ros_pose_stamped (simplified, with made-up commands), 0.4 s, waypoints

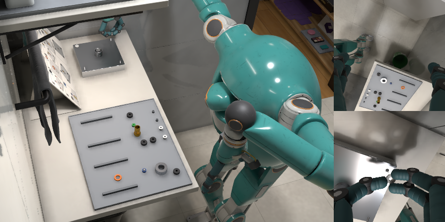R 307 -649 64, -1 0 -100, -95 -30 1, 3, tips 0 -11 129, 12 11 131, -12 6 130. L 339 320 319, -1 0 -100, 96 26 -1, 126, tips 0 75 145, 12 -74 147, -12 -74 147. Base. Camera 849 885 1350, -33 -59 -74, -90 42 6
right_pose: {position: {x: 0.3072, y: -0.6486, z: 0.0643}, orientation: {x: 0.807, y: -0.590, z: -0.002, w: 0.002}}
right_gripper: {position: 0.0026}
right_thumb: {thumb_x: 0.0000, thumb_y: -0.0114, thumb_z: 0.1291}
right_index: {index_x: 0.0115, index_y: 0.0106, index_z: 0.1309}
right_middle: {middle_x: -0.0115, middle_y: 0.0060, middle_z: 0.1297}
left_pose: {position: {x: 0.3392, y: 0.3197, z: 0.3194}, orientation: {x: -0.607, y: -0.795, z: 0.002, w: 0.006}}
left_gripper: {position: 0.1261}
left_thumb: {thumb_x: 0.0000, thumb_y: 0.0751, thumb_z: 0.1454}
left_index: {index_x: 0.0115, index_y: -0.0740, index_z: 0.1466}
left_middle: {middle_x: -0.0115, middle_y: -0.0740, middle_z: 0.1466}
base: {forward: 0.0000, left: 0.0000, turn_left: 0.000}

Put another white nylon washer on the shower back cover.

right_pose: {position: {x: 0.3086, y: -0.6486, z: 0.0624}, orientation: {x: 0.807, y: -0.590, z: 0.000, w: 0.005}}
right_gripper: {position: 0.0003}
right_thumb: {thumb_x: 0.0000, thumb_y: -0.0098, thumb_z: 0.1280}
right_index: {index_x: 0.0115, index_y: 0.0076, index_z: 0.1294}
right_middle: {middle_x: -0.0115, middle_y: 0.0061, middle_z: 0.1304}
left_pose: {position: {x: 0.3393, y: 0.3200, z: 0.3191}, orientation: {x: -0.609, y: -0.793, z: 0.002, w: 0.008}}
base: {forward: -0.0002, left: -0.0002, turn_left: 0.000}
